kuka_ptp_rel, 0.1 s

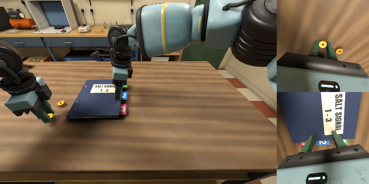R joints 152 7 -121 71 -48 66 142, 599 4 41, 2 21 -98, 100 -4 1, 60. L joints 142 47 -101 102 -78 89 150, 529 244 27, 0 0 -100, 99 11 0, 25. Torso joints 272. Base. Head -11 41. Camera 237 -16 340, 74 -14 -66, -19 -98 0

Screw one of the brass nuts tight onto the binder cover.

L: PTP_REL {A1 0.63, A2 -0.70, A3 0.57, A4 -0.83, A5 0.75, A6 0.92, A7 0.49}
L: GRIP(11.8)
